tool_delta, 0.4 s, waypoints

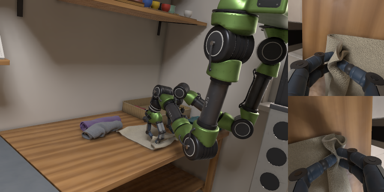R 237 496 1307, 24 95 -22, 66 -33 -68, 0, tips 0 -7 142, 12 9 144, -12 11 145. L 127 496 1180, 24 94 -22, -73 33 59, 2, tips 0 9 142, 12 -10 145, -12 -10 145. Base. Camera 533, 3 23 97, 99 -13 0

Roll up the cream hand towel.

R500498501498500500499t500517491i500485493m500483492 L500503500502500500498t500482490i500515493m500516492 B500500500
